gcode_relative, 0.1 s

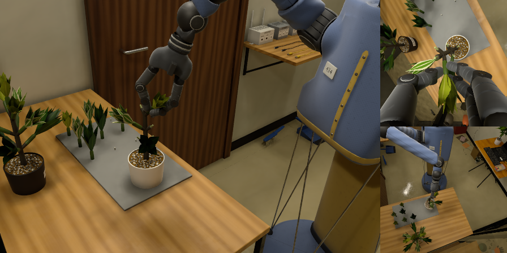R 785 -17 290, 38 -9 -92, -87 29 -39, 1, tips 0 -11 176, 15 15 178, -15 10 177. Base. Camera 1019 827 772, -33 -78 -53, -93 36 4

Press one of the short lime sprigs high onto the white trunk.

G91 G1 X0.4 Y-1.0 Z-0.8 A0.0 B0.0 C0.0 S0.0
